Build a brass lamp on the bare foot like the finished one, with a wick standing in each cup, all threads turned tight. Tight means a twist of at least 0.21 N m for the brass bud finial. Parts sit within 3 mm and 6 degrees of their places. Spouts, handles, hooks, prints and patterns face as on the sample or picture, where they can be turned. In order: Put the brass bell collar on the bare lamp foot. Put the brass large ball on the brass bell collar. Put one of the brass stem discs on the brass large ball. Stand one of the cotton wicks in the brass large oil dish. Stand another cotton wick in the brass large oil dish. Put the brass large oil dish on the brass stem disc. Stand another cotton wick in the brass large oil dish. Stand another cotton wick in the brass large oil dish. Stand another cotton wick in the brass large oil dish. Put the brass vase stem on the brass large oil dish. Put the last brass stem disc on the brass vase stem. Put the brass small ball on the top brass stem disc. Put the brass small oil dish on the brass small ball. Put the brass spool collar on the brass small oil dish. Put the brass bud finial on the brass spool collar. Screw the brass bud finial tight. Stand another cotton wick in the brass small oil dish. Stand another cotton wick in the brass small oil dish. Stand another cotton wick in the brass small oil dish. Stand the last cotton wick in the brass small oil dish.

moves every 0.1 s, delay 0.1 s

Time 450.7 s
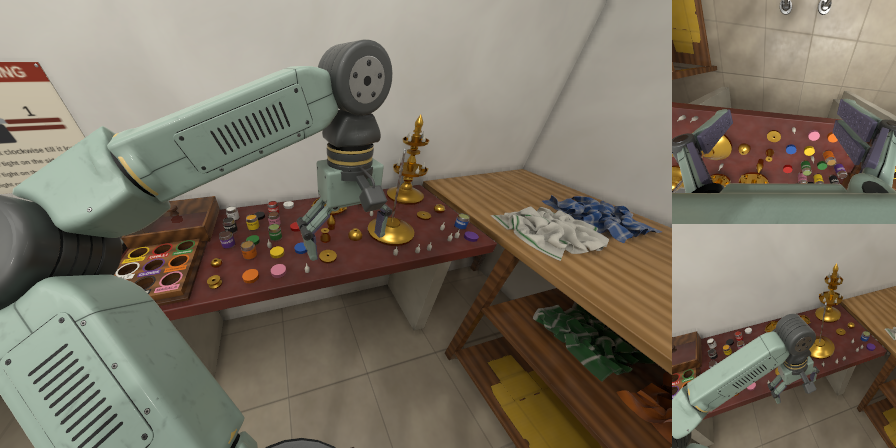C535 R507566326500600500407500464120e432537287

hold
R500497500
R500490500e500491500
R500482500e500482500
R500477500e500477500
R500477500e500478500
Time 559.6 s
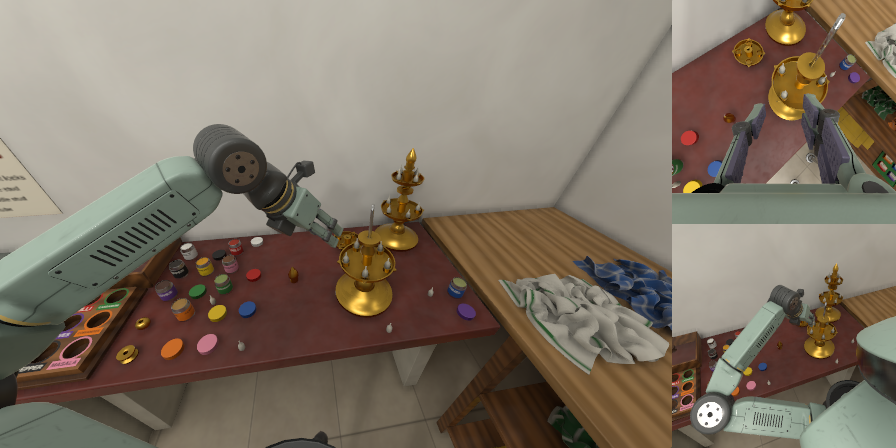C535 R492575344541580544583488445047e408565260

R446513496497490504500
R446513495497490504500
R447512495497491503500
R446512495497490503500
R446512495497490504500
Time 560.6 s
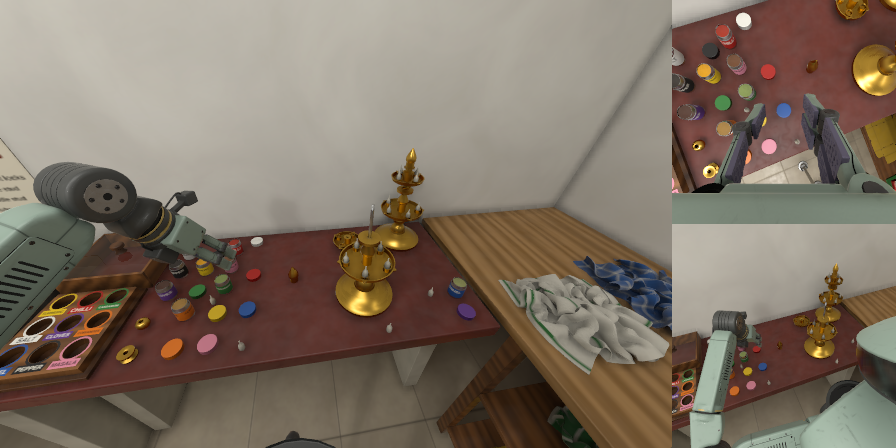C536 R433588339516588545598493479047e406575232

R446512496496490503500
R446512495496490503500
R447512495496490502500
R448511495497491502500
R449511496497491502500
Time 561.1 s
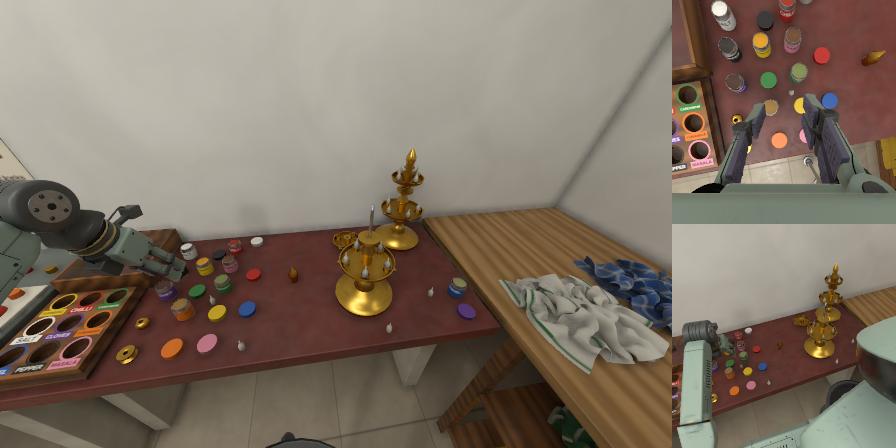C535 R403595336504591540600496498047e407575229

R449512496496490502500
R453517497496491502500
R459522497497492502500
R476521498
R491517500500498501500
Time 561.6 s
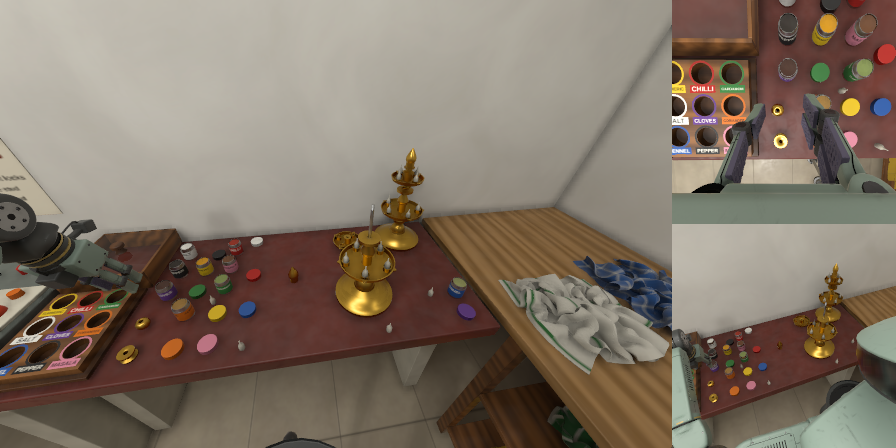C536 R376604334496594534599499515047e406575232

R498510501
R500504501
hold
hold
R500500500
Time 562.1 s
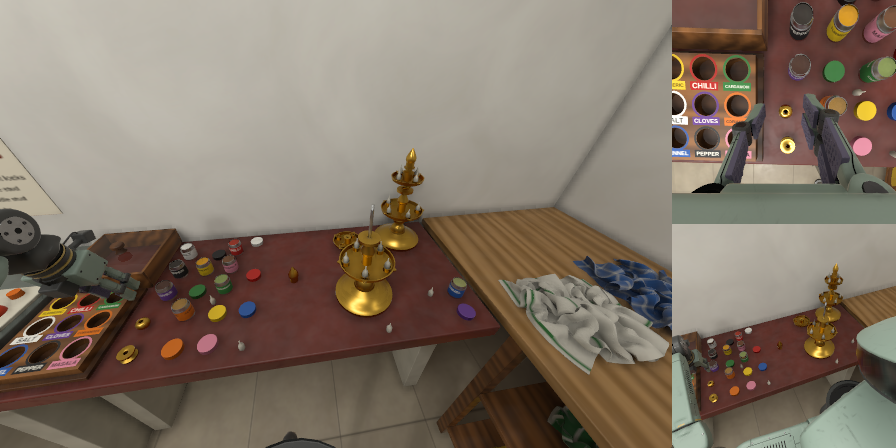C535 R373609334495594534599500516047e406577232

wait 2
R501513499
R502525498e500517495
R502533498
R502535497
R502528498
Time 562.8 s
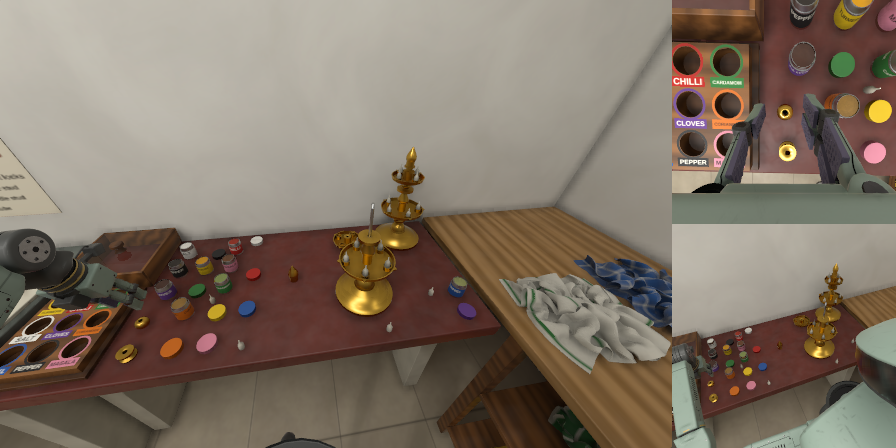C536 R374619333495594534599500516047e406582230

R502518499
R501510499
R500505499
hold
hold
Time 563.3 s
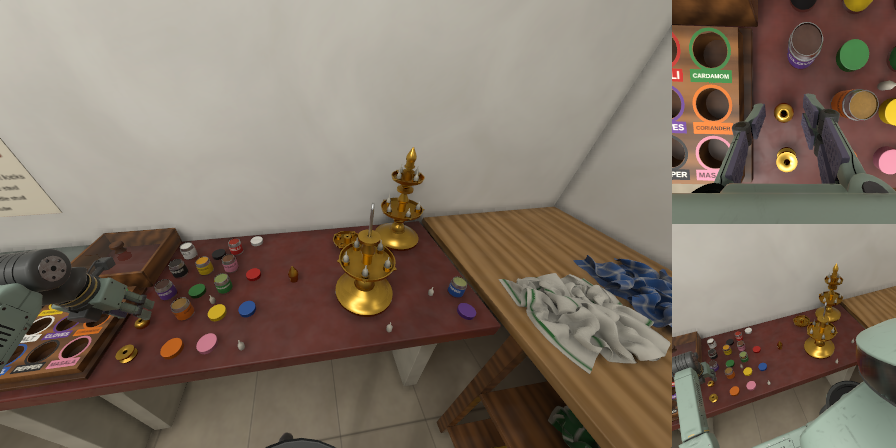C535 R375627332495594534599500516047e406588228

hold
R500508499
R500515499
R500517500
R500514500
R500512500
